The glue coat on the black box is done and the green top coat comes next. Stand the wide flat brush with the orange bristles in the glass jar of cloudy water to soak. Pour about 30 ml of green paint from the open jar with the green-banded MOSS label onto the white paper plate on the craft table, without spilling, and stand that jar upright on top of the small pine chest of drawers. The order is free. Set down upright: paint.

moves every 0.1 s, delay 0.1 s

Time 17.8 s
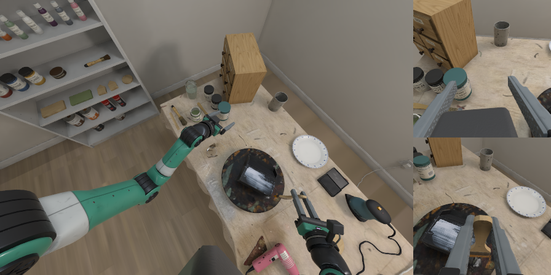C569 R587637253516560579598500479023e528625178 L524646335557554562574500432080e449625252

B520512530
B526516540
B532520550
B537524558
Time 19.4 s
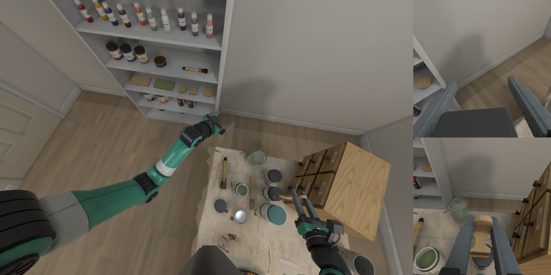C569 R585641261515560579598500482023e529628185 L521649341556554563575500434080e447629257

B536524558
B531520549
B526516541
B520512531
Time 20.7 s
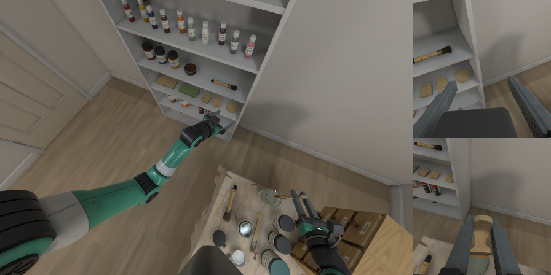C569 R582635249518560578597500477023e521622176 L521643333558554561572500431080e444622252

R496528496498500500500
R498535498497500501500
R499538500497500501500
R500538501497500501500
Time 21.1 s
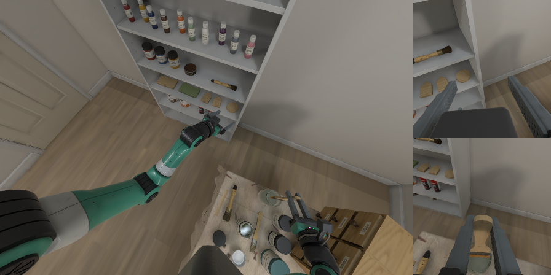C569 R581646248518562577597500477023e518623175 L521643333558554561572500431080e444622252

R500538501497500500500
R501538502496500500500
R501536503495500501500
R501531505494500501500
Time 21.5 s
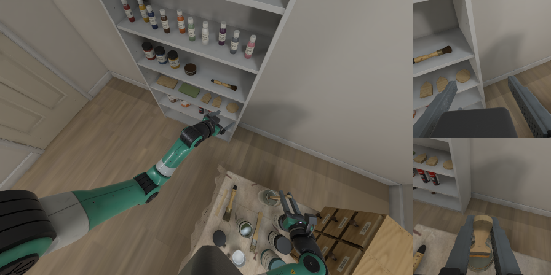C569 R581658249517564574597500477023e517623175 L521643333558554561572500431080e444622252

R501525506494500501500
R501522507493500501500
R502520507493500502500
R502516506494500502500
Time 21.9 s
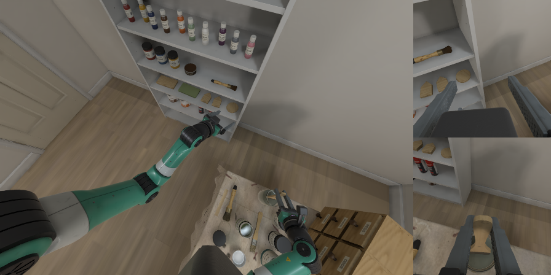C569 R581668251516571569597500477023e520622178 L521643333558554561572500431080e444622252

R502512505495500501500
hold
R500503501
hold
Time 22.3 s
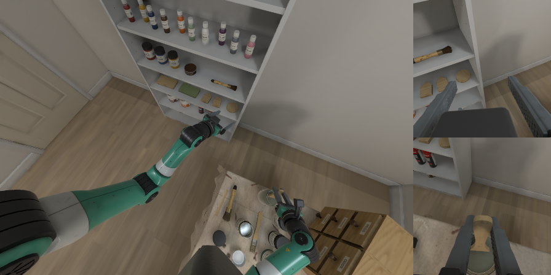C569 R582671253515574565597500478023e522621180 L521643333558554561572500431080e444622252

hold
hold
R500500500500500500522
hold
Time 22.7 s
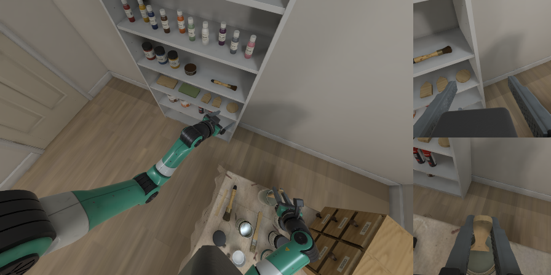C569 R582671253515574565597500478023e522621180 L521643333558554561572500431080e444622252

hold
hold
hold
hold
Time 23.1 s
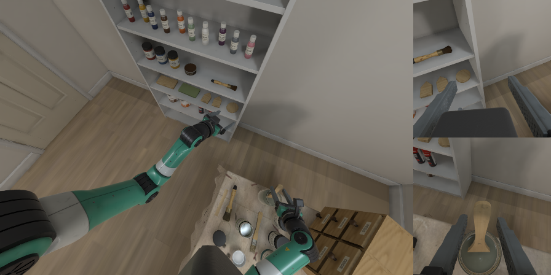C569 R582671253515574565597500478045e522621180 L521643333558554561572500431080e444622252

hold
hold
R499495496
R498490492
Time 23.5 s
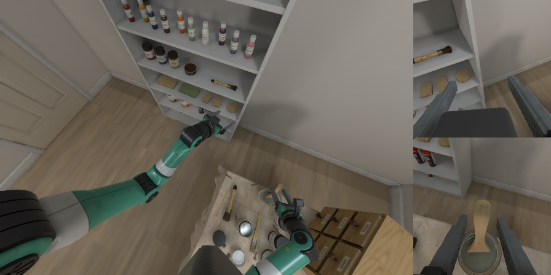C569 R582671252515574565597500478045e522621180 L521643333558554561572500431080e444622252

R496481485500501500500
R495474479
R494471474
R492474469500500501535
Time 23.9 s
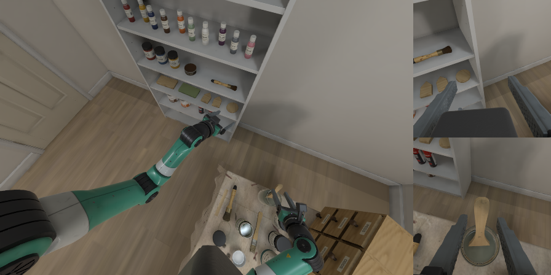C569 R580664247516574565597499477045e518623176 L521643333558554561572500431080e444622252

R489483462499501501500
R486493455498501501500
R482506449496502501500
R478514447496502501500
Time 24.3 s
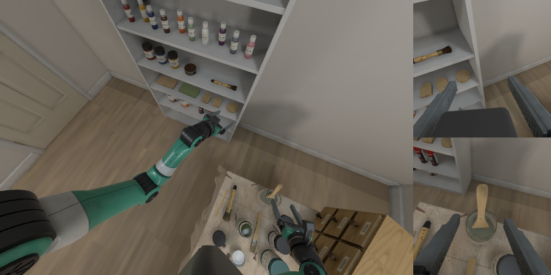C569 R576659231517576563597500475080e511625170 L521643333558554561572500431080e444622252

R473520448496502501500
R468523451497502501500
R464525455497502501500
R462527460498502501500
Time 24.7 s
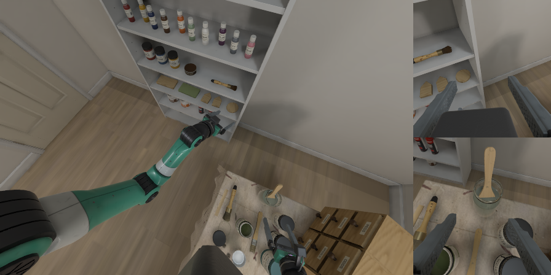C569 R567665215517578560596500473080e496626165 L521643333558554561572500431080e444622253

R461527466498502501500
R461528471498502501500
R461528476499502501500
R462527480499502501500
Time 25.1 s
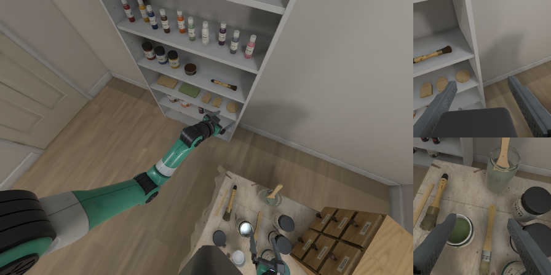C569 R553675203518579558596500470080e481624166 L521643333558554561572500431080e444622253

R469522486
R477516491499502500500
R488509495
R494504498
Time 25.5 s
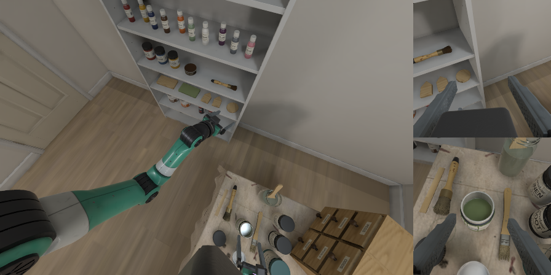C569 R543682198519579558595500468080e472621169 L521643333558554561572500431080e444622252

hold
hold
hold
R499504500
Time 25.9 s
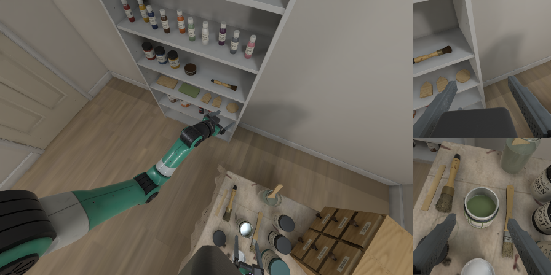C569 R542683198519580557595500468080e472621169 L521643333558554561572500431080e444622252

R499509502500499500500
R500516506
R502521510
R504525515
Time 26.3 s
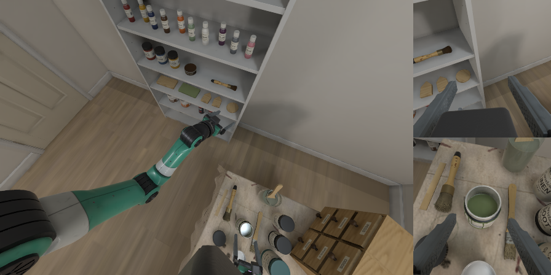C569 R542687200519580558595500469080e473622167 L521643333558554561572500431080e444622252

R505527518
R506527519
R506526519
R506523517
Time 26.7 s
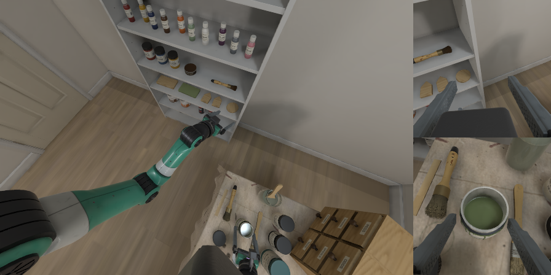C569 R544697206519580558595500469080e478623163 L521643333558554561572500431080e444622252

R505520515
R504515511
R503511508
hold
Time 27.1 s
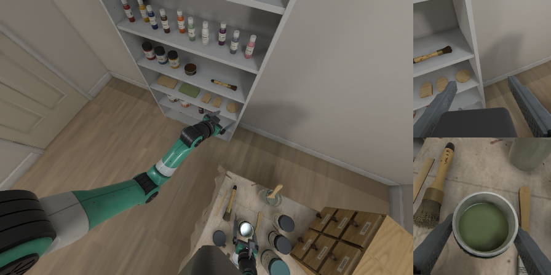C569 R546703211519580558595500469080e483624161 L521643333558554561572500431080e444622252

hold
hold
R499500500500500500485
hold
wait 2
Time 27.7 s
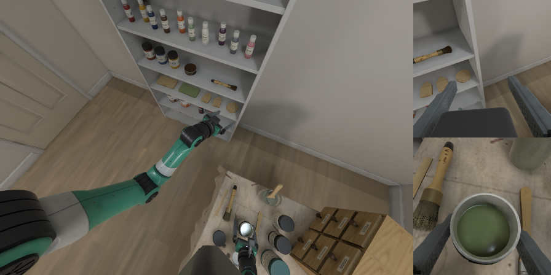C569 R546703211519579558595500469071e483624161 L521643333558554561572500431080e444622252

hold
hold
R500500500500500500493
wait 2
R500494499
R500486499
R500473498
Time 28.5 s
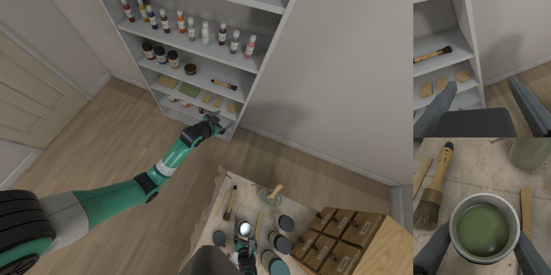C569 R546703211519580558595500469071e482624161 L521643333558554561572500431080e444622252

R500464498
R499454497
R499448497
R499444496
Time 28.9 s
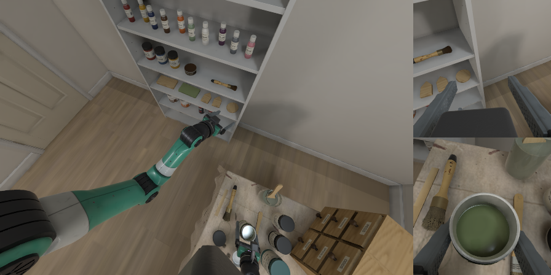C569 R545687210519580557595500469071e477623160 L521643333558554561572500431080e444622252

R500444497
R500449497
R500455498
R499465498
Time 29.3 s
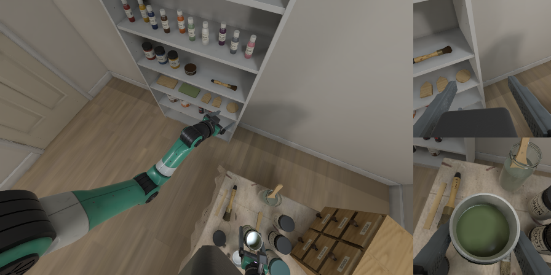C569 R545671209519580557595500468071e475622161 L521643333558554561572500431080e444622252

R500474499
R500485499
hold
hold
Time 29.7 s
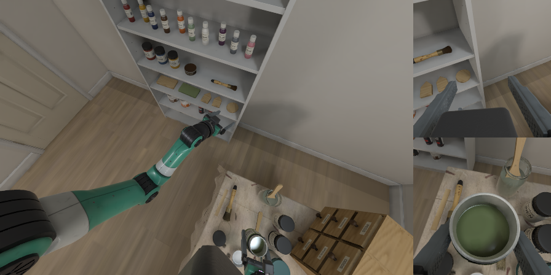C569 R545662208519580557595500469071e475622161 L521643333558554561572500431080e444622252

hold
hold
B499494496
B499484488
B498472479
